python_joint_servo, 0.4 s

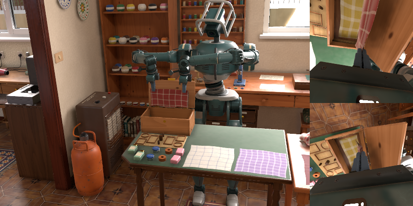R joints 104 89 -95 123 -77 108 -51, 282 -386 1040, -24 1 -97, -97 5 24, 2. L joints 104 -15 -95 78 -61 80 -2, 294 -184 1040, -25 -6 -97, -97 5 24, 2. Torso joints 425. Base. Camera 2380 135 1740, -91 -22 -35, -22 97 -5
right.servo_j([1.814, 1.556, -1.665, 2.148, -1.335, 1.887, -0.893])
right.gripper.move(0.002)
left.servo_j([1.808, -0.265, -1.663, 1.365, -1.064, 1.402, -0.037])
left.gripper.move(0.002)
torso.move(0.425)
base.move(0.000, 0.000, 0.000)

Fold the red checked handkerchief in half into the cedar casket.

right.servo_j([1.759, 1.573, -1.700, 2.163, -1.378, 1.833, -0.906])
left.servo_j([1.760, -0.269, -1.698, 1.380, -1.082, 1.364, -0.034])
left.gripper.move(0.001)
